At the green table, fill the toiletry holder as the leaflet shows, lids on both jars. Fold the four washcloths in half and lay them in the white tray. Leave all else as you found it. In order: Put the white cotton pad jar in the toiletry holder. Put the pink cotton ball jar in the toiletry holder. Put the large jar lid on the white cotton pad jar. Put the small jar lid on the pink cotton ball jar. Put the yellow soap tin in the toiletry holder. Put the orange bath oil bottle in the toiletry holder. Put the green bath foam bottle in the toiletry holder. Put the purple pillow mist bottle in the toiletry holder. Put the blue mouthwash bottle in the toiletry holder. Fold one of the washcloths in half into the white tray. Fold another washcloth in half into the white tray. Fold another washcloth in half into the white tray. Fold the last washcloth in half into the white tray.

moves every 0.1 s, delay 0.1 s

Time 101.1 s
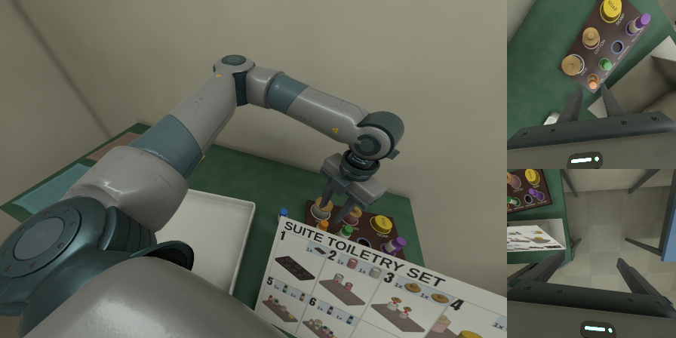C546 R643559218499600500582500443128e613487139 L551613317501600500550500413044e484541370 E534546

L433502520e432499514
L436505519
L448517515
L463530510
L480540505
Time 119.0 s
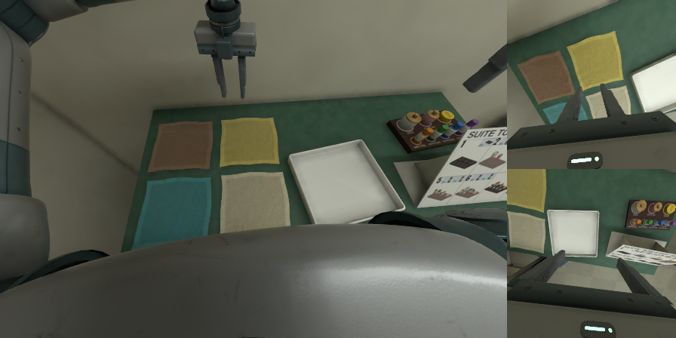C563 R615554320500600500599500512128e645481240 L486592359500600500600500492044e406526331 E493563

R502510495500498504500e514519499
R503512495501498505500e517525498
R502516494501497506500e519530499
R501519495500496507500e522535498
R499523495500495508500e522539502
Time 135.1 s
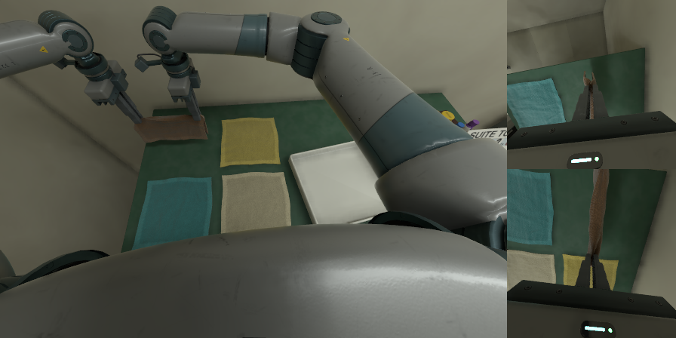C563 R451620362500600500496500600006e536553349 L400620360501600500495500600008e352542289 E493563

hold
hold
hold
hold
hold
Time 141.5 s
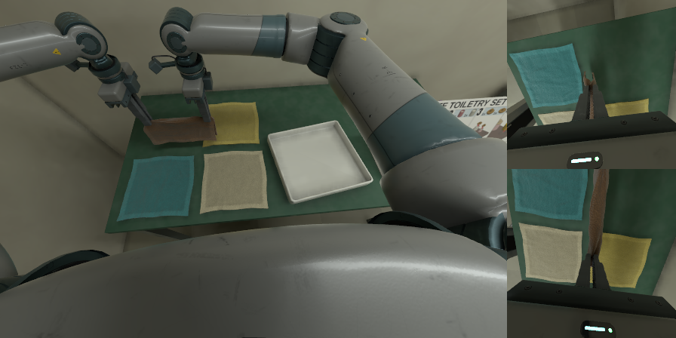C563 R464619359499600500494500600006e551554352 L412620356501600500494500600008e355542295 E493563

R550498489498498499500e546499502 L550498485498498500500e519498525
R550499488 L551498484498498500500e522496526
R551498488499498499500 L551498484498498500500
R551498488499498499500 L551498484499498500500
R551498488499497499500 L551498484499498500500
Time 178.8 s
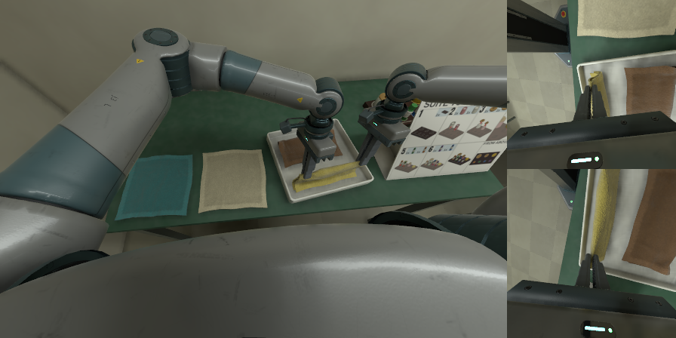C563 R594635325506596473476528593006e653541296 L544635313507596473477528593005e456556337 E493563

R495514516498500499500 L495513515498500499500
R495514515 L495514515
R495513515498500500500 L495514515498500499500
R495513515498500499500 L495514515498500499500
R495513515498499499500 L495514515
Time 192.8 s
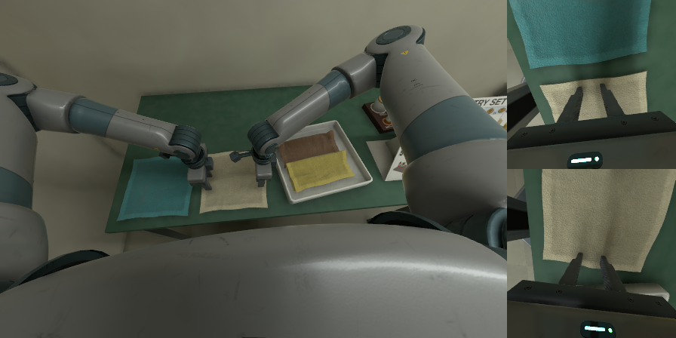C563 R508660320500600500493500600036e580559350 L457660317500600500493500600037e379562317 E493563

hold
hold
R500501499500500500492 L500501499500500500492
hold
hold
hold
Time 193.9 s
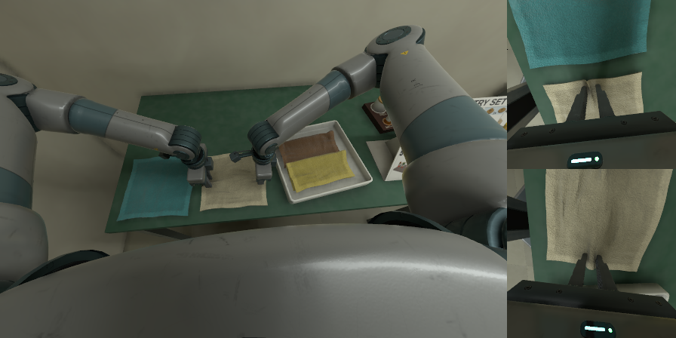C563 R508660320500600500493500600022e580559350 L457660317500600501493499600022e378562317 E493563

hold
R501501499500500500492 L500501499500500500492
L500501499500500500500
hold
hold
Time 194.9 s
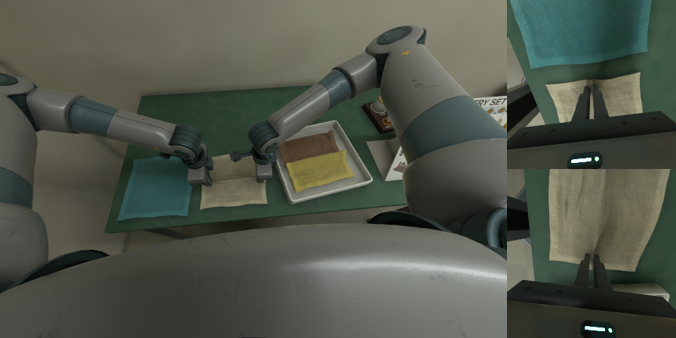C563 R508660320499600500493500600010e580559350 L457660317500600500493500600009e379562317 E493563

hold
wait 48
R501496499 L500496500
R501490499 L500491500
R501481499 L500482500
R500473499 L500474499
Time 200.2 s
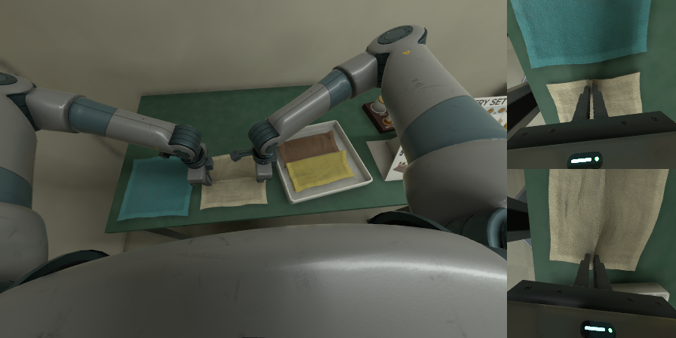C563 R508659320499600500494500600010e581558350 L457659317500600500493500600007e378560317 E493563

R500468499 L500468498
R500465499 L500465499
R501465498e501470501 L500464498e497474500
R501464499e501469500 L500464500e497472500
R501464499 L500464499e498472500
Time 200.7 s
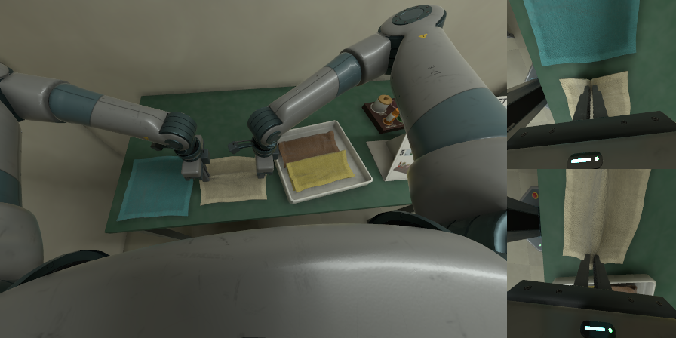C563 R508646320499600500494500600010e581547350 L457646316500600500493500600007e377551317 E493563

R500464499 L501464499
R500464499 L501464499
R501464499 L501464499
R501464499 L501464499
R502465499 L501464499
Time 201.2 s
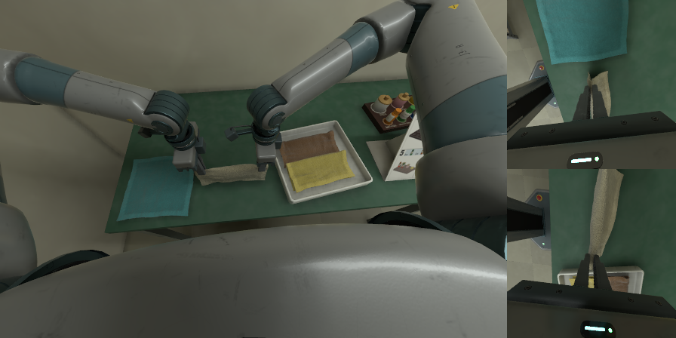C563 R508631320499600500494500600010e583536349 L457631317500600500493500600007e376540316 E493563

R504465500 L505465500e501473499
R509466502500499499500 L509467501e506474502
R517470505499498499500 L518470504499499500500e515475508
R526475508 L526475506e524482514
R534483512498498500500 L535483508498498500500e533489520
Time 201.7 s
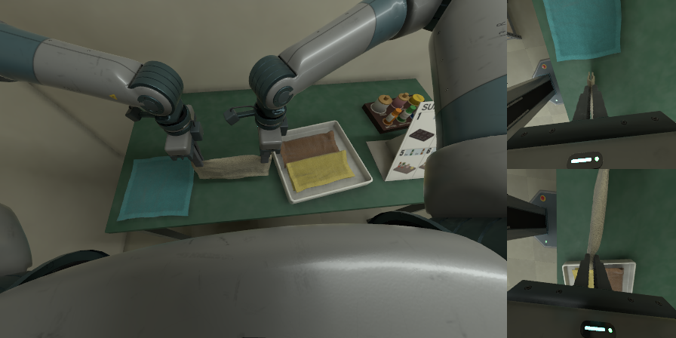C563 R511618321500600499492501600010e590526346 L461618317500600500493500600007e380530318 E493563

R541490514498498500500 L542490509498497500500e539495524
R545495515498497500500 L546495510498497500500e542498525
R546498516499497500500 L547497510498497500500
R546499515499497499500 L547498510499497500500
R546499515499497499500 L546499510499497499500
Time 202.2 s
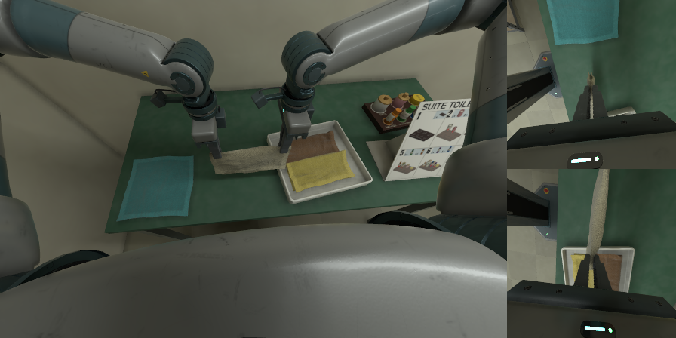C563 R527614327500600497489503599010e611526337 L477614321500600497489503599007e397528327 E493563

R546499515498497499500e545504472 L546499510499497499500
R545498516498497499500 L546499510499497499500
R545498516499497499500 L546498510498497499500
R545498516499497499500 L546499510498497499500
R545499515499497499500 L545499510498497499500
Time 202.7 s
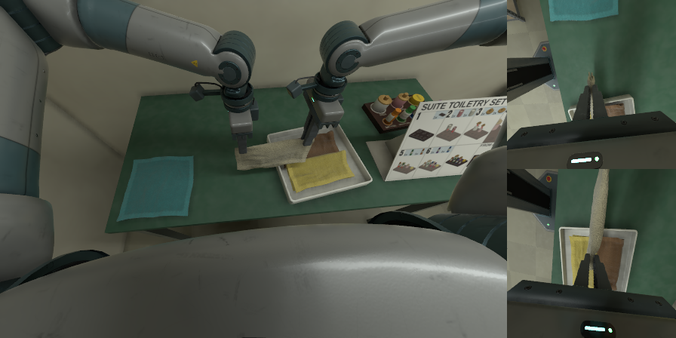C563 R546615334501600494485506599010e629529325 L496615326500600494485506599007e415530334 E493563

R545499515498497499500 L545499510499497499500
R545498515498497499500 L545498511499497499500e544501507
R545498516498497499500e527505471 L546498511499497499500e544503507
R545499516499497499500e524505473 L546499511499496499500e544505505
R545500516499497499500e522505474 L545500511499497499500e544508504
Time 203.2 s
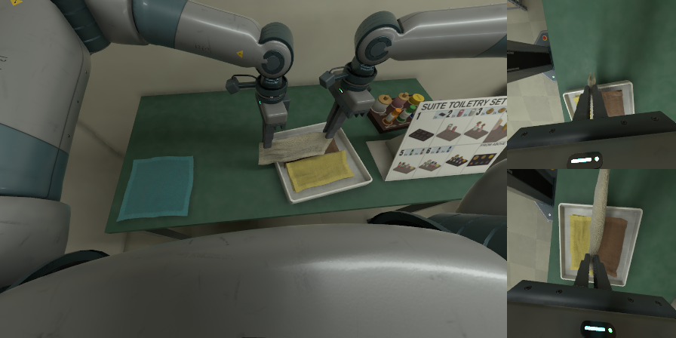C563 R566614341501600491480509598010e641531312 L517614331501600491480509598007e432532337 E493563

R543502516499497499500e518507478 L544503511499497499500
R542504516499497499500e516508480 L542504511499497499500
R537506515499498499500e512509485 L538506511499498499500
R532507513499498499500e508506489 L532507510499498499500
R524506510499499499500 L524506508
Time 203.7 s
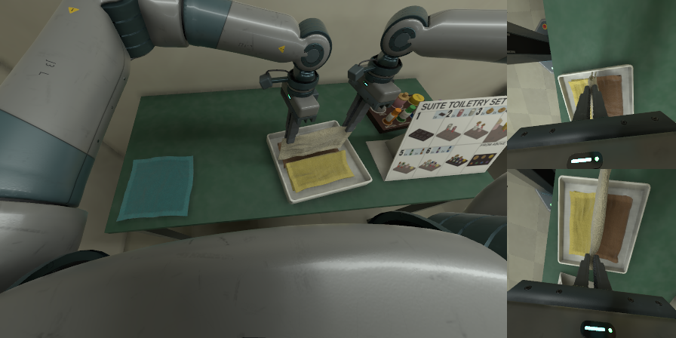C563 R582616347502599489477511597010e648535304 L532616336502599489477511597007e448535337 E493563

R517504507 L517505505
R509501504 L509502503500499500500
hold
hold
hold
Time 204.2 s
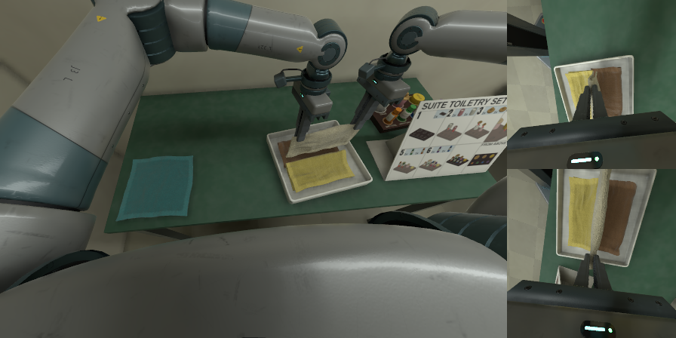C563 R588617350503599488476512596010e649534303 L538617338502599489475512596007e453537337 E493563

hold
hold
hold
R498499498 L498499498
L497499498
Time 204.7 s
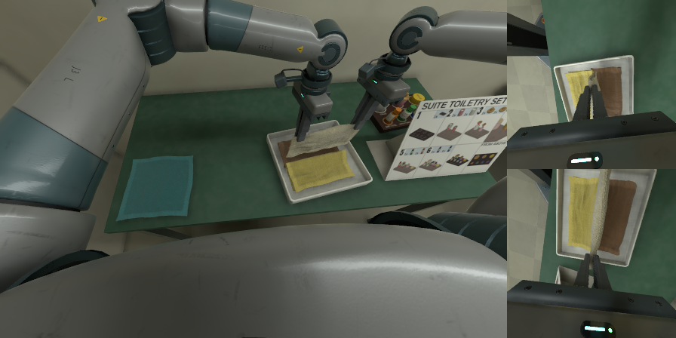C563 R588617350503599489476512596010e649534303 L538617338502599489475512596007e453537337 E493563

hold
hold
hold
hold
hold
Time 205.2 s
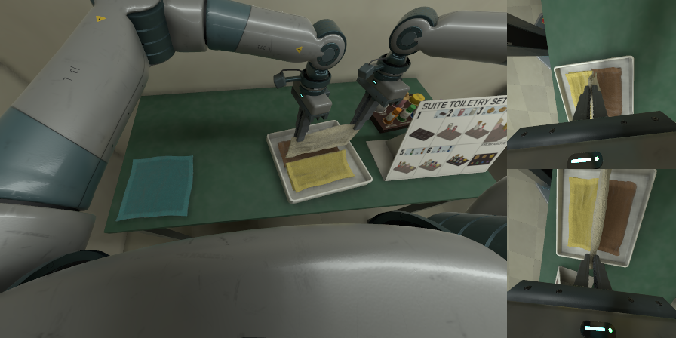C563 R587617350503599489476512596010e649534303 L538617338502599489475512596007e452537337 E493563

R498504500499500500500 L499504500499500499500
R498509501498500499500 L498509501498500499500
R497515503497500499500 L497516503497500499500
R497518505497500499500 L497519504497500499500
R497520506497500499500 L497521506496500499500
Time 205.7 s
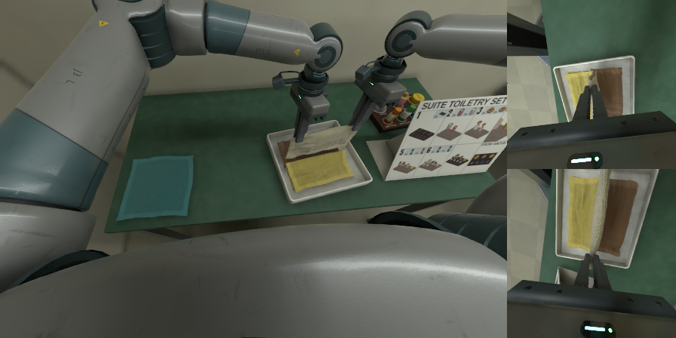C563 R587621351503599486476514596010e647536306 L538621339503599486476514596007e452540337 E493563

R497521507497500499500 L497520507496500499500
R496520509496499499500 L496519509496500499500
R496519510496499499500 L496519510496500499500
R496517512496500499500 L495518512496500499500
R496516513496500499500 L495517512496500499500
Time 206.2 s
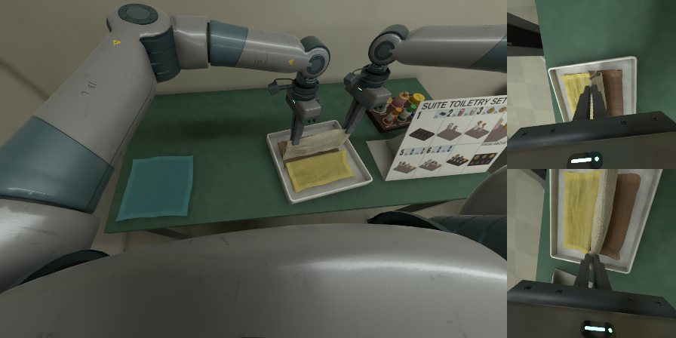C563 R586630355505598480476521595010e642538313 L536630343505598480476521595007e451548337 E493563

R496516514496500498500 L495516513496500499500
R495516514496500498500 L495516514496500499500
R495516514497500498500 L495516514496500499500
R495515514497500499500e480507521 L495516514496500499500
R495515515497500499500e480507520 L495516514497500499500
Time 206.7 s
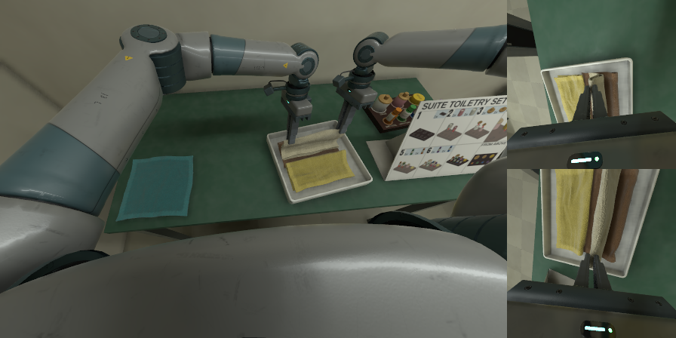C563 R584636360507596474476526593009e635541321 L535636348506596474476526593007e452555337 E493563

R495515515497500499500e479508520 L495516514497500499500
R496516515497500499500e479509519 L495517514497500499500
R496516514497500499500 L495516515497500499500
R495515514497500499500 L495515515497500499500
R495516514497500499500 L495516514497500499500
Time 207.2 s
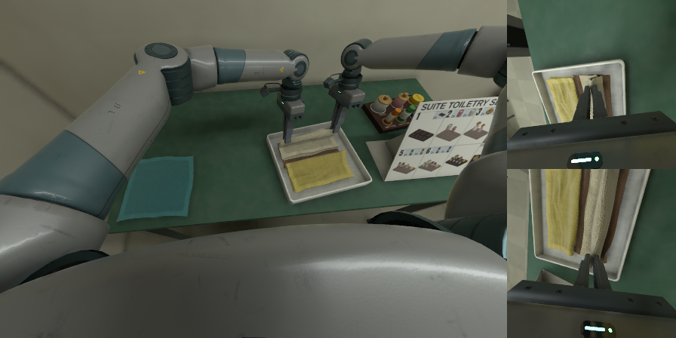C563 R583644367507595469476532592009e627545328 L534644354507595469477532592007e455562336 E493563

R495516514497500499500 L495516513497500499500
R496515514497500499500 L495516513497500499500
R496514512 L495514512497500499500
R496511510499500499500 L496512510
R498507505
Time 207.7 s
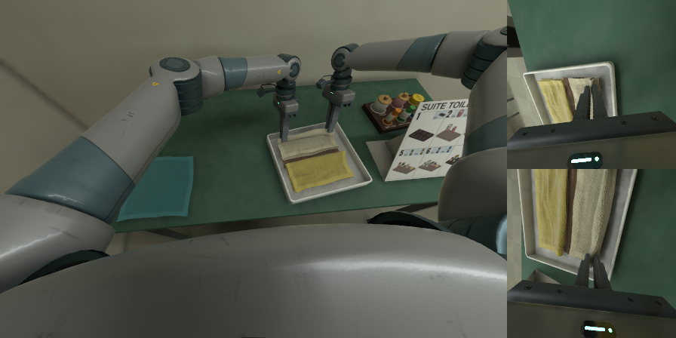C563 R581651373508593465477536590009e619550333 L532651360509593464477537590007e460568334 E493563

R498503502 L498503502
R499500500500500500500
hold
hold
hold
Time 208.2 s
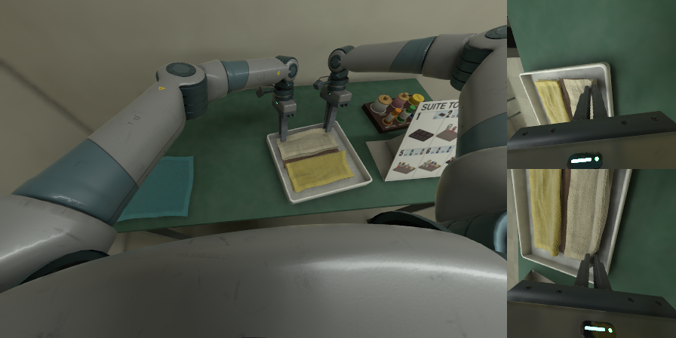C563 R581652374509593464477537590009e618551334 L532652362509593464477537590007e461568333 E493563

R500499499500500500513 L499499499500500500516
hold
hold
hold
R499498498 L499499498
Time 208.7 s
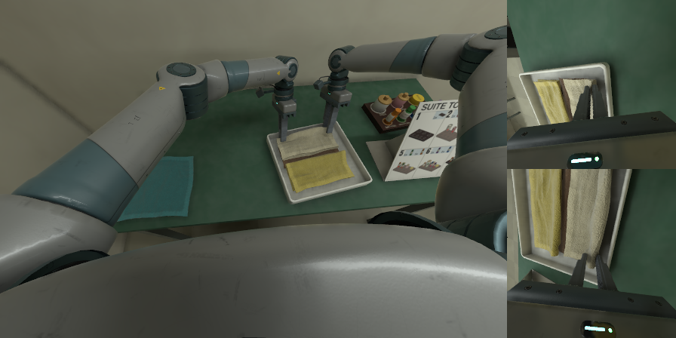C563 R581652374509593464477537590022e618551334 L532652362509593464477537590007e461568333 E493563

hold
hold
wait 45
R499494501 L499494500
R499489502500500499503 L499489501500500500503
R499484503 L499484503
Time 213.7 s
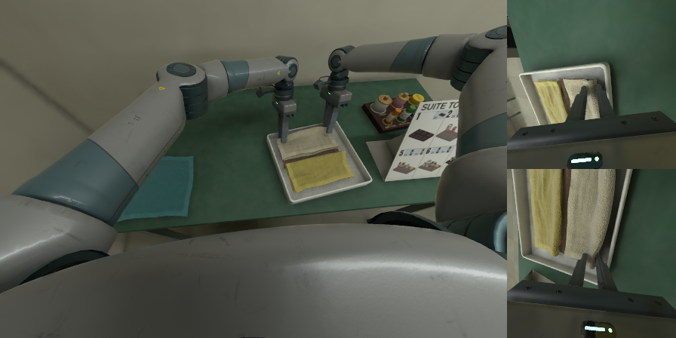C563 R581652374509593464477537590022e618551334 L532652362509593464477537590025e461568333 E493563

R499482503500500500503 L499482503
R499481503 L499481503501500500500
R499479503501500501505 L498479502502500500507
R498474502503500501500 L497474501503500500500
R496467501506500501505 L495467500505500501505
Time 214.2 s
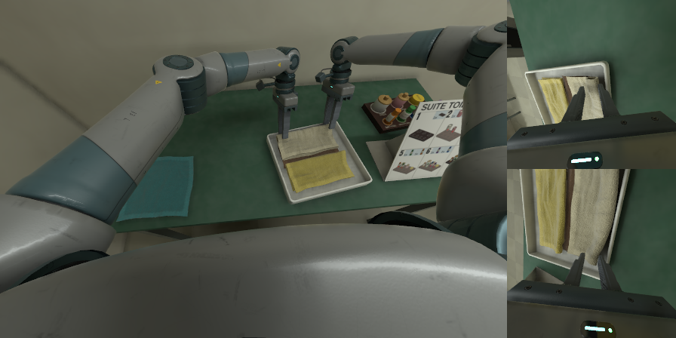C563 R581644376508593465477536590032e619547333 L531644364508594466477535591033e460563335 E493563

R492461499507500501500e512475490 L492461499507500502500
R488460496508500502503e511473491 L488459496508500502503
R478464491508501502500e507479494 L477465493508500502500
R467472487507501502500e502483497 L466472488507501501500
R456484481505502501500 L455485483505501501500
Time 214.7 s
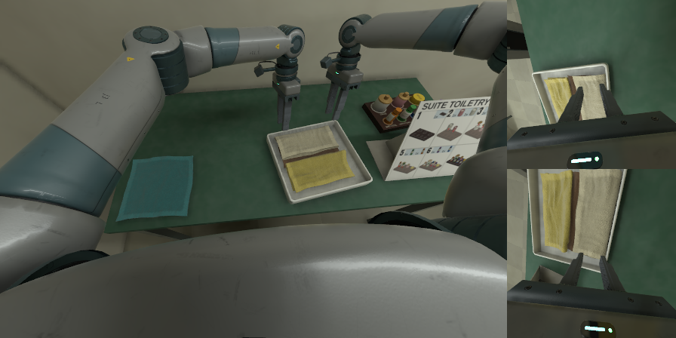C563 R576630375506597475476526594040e624537330 L527630363506597475476526594041e447550338 E493563

R449493478504502501500 L449493480503502500500
R445499475 L445499479502502501500e442490497
R445501474502502501503 L444501478502502501503
R444501474502502501500 L444502477502502501500
R445501474502502501500 L444502477502502501500
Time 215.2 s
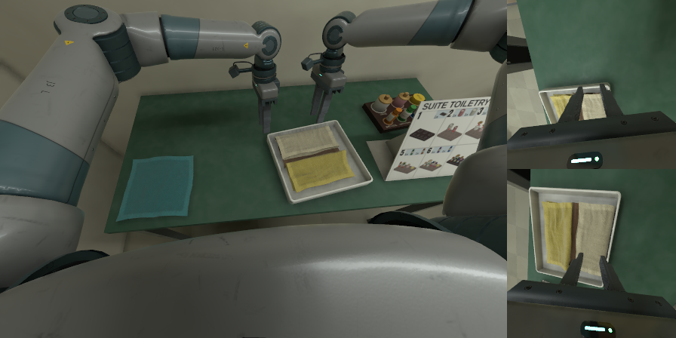C563 R556628366505598480479521595043e619535334 L507628355505598480479520596044e423545336 E493563

R444502474503502500500e469500519 L444501477502502500500
R444502474503502500500e467499519 L444501478502502500500
R444502474503502501500e464498519 L444502478502502500500
R444502474502502501500e461499519 L444502477502502501500
R445501475502502501500 L444502477502502501500
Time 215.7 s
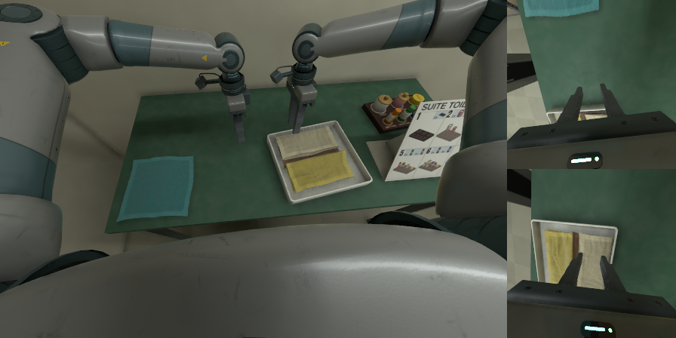C563 R534629356504599484481517597043e606535341 L484629347504599484481517597044e401544330 E493563

R445501475502502501500 L444501477502502501500
R444501474502502501500 L444502478502502501500
R444502474503502501500e451503516 L444502478502502501500
R444502474503502501500e450500514 L444502478502502501500
R445502474503502501503 L444502478502502501503e452498465
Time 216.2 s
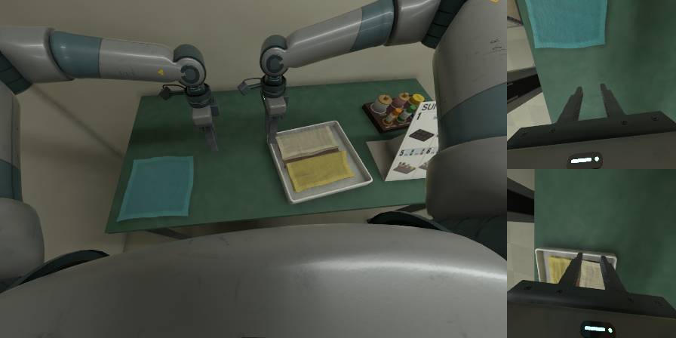C563 R511630347503599487484513598043e587535348 L462630338503599487484513598044e379543319 E493563

R445501475502502501500 L445501477502502501500e454498463
R446501475502502501500 L445501478503502501500e455496460
R446502475503502501500 L445502477
R446502474 L445502478503502501500
R446502474503502501500 L446502478502502501500
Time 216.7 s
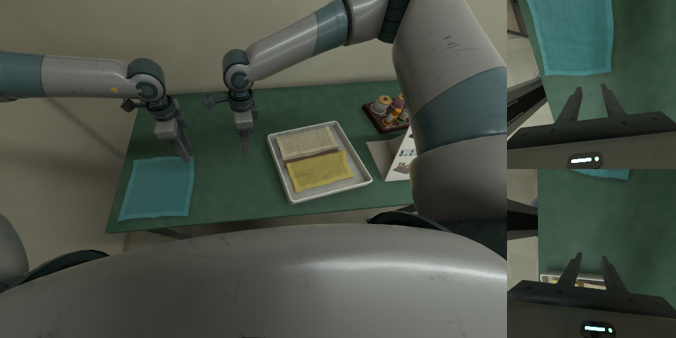C563 R489632337502600491487509599046e565535352 L439632330502600491486509599047e360543301 E493563

R446502474503502501500 L446502478502502501500
R446502475503502501500 L446501478502502501500
R446501475503502501503 L446501478503502501503
R446501475e442504491 L446501478503502501500e469501441
R446501474503502501500 L446501478503502501500e471501438
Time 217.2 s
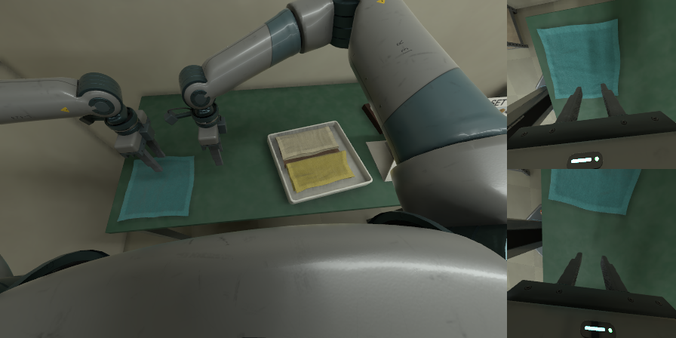C563 R467633327501600494489506599050e541538350 L417633322501600495489505599050e345544278 E493563

R446502475 L446501478502502501500e475501439
R447502475503502501500 L447502478502502501500
R449503476503502501500 L449503479502502501500
R454507478 L453507480502501501500
R463512482502501501500 L462512484502501501500
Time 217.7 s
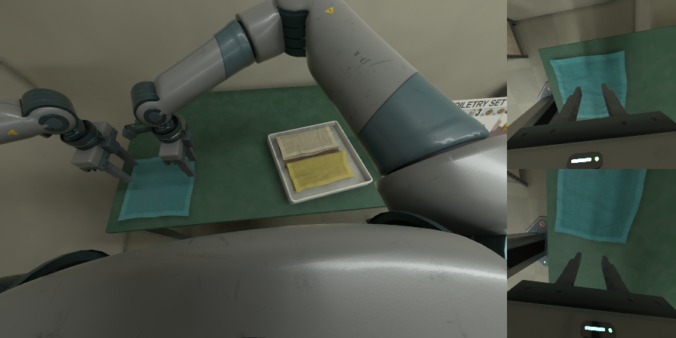C563 R445634317501600498492502600049e519539344 L395634313501600498492502600050e337546253 E493563

R473517487502501501500 L472517488
R484522492 L483522493501501501500
R491526495 L491525496
R496528497 L496528498
R498528498500500501500 L499528498
